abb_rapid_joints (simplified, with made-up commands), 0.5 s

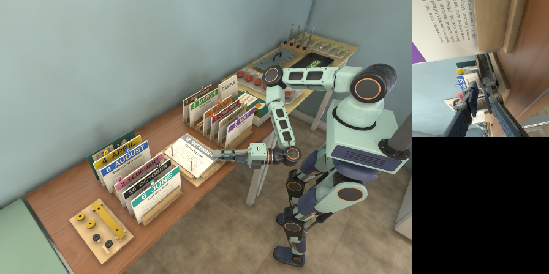R joints 26 106 42 130 145 101 17, 477 232 34, 96 27 -9, -6 -14 -99, 13. Torso joints 430. Base. Camera 317 851 744, 24 -68 -69, -94 -35 2
MoveAbsJ [26.3,106.0,42.4,129.5,144.6,100.9,16.6], v10, fine, tool0;
g_MoveTo 13.1;
Set_torso [430.0];
Set_base [0.0,0.0,0.0];

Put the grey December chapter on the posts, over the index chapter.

MoveAbsJ [26.5,106.6,40.9,131.2,143.0,102.9,16.0], v20, fine, tool0;
g_MoveTo 12.4;
Set_base [-0.1,0.0,0.0];
